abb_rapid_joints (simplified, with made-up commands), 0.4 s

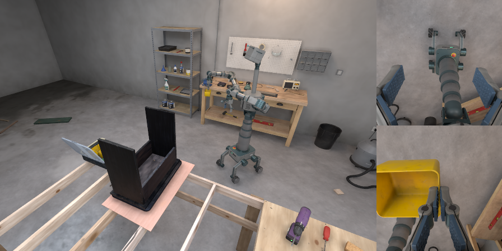R joints 42 125 -34 100 -62 94 -151, 250 -606 1128, 2 -1 -100, -63 -78 -1, 2. L joints 127 30 -95 97 -60 98 -112, 439 100 1154, 0 0 -100, 0 -100 0, 96. Torso joints 321. Base. Camera 1639 1537 2076, -38 -76 -52, -90 45 0
T_ROB_R: MoveAbsJ [42.0,124.8,-33.8,99.7,-62.2,93.6,-151.1], v10, fine, tool0;
T_ROB_R: g_MoveTo 1.9;
T_ROB_L: MoveAbsJ [126.7,30.0,-95.4,97.3,-60.2,97.5,-112.1], v10, fine, tool0;
T_ROB_L: g_MoveTo 96.0;
Set_torso [321.1];
Set_base [0.0,0.0,0.0];

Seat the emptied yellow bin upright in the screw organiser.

T_ROB_R: MoveAbsJ [41.6,124.4,-33.6,99.2,-62.3,93.6,-151.3], v300, fine, tool0;
T_ROB_R: g_MoveTo 0.0;
T_ROB_L: MoveAbsJ [126.6,29.6,-95.5,96.8,-60.3,97.6,-112.2], v50, fine, tool0;
Set_base [31.4,-44.4,7.0];
